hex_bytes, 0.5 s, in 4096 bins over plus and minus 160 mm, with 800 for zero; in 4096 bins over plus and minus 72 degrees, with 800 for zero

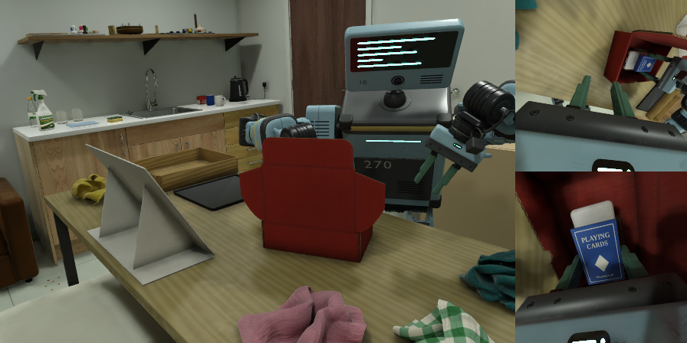R 115 405 985, 12 99 -5, -42 0 -91, 62. L 370 294 873, -46 87 20, -78 -50 37, 35. Base. Camera 475, -2 27 96, 100 6 0

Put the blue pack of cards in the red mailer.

7EA7F98AD8008008004F4800800800800800800ADD800800800
